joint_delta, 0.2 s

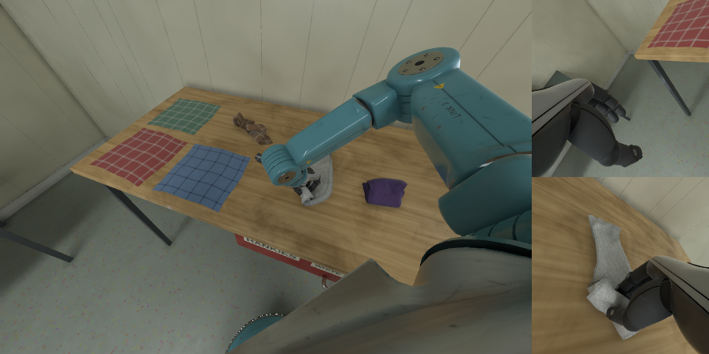R joints 103 42 -125 119 -113 98 -12, 410 -303 828, 1 -3 -100, 7 -100 3, 8, tips 16 38 123, 21 60 125, 4 61 125. L joints 96 75 -89 116 56 -70 65, 516 380 952, 0 0 -100, -95 -30 1, 50, tips 15 -14 124, 21 -79 125, 4 -79 125. Torso joints 265. Base. Head -28 50. Camera 153 -36 1315, 57 -30 -77, -47 -88 0

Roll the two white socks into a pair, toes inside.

R515542514517509469467492t500506498i499495499m500498499 L500500500500500500500501t500500500i500500500m500500500 B500500500 E499500
